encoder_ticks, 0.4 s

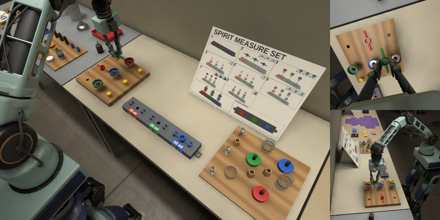R joints -8 50 24 73 -22 61 -47, 595 229 985, 2 -1 -100, 99 -13 2, 25. Torso joints 422. Base. Camera 49 -462 1587, 49 39 -78, 55 -83 -6
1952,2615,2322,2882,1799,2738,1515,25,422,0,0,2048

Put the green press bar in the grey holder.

2073,2474,2338,3110,1823,2659,1459,0,422,0,0,2048
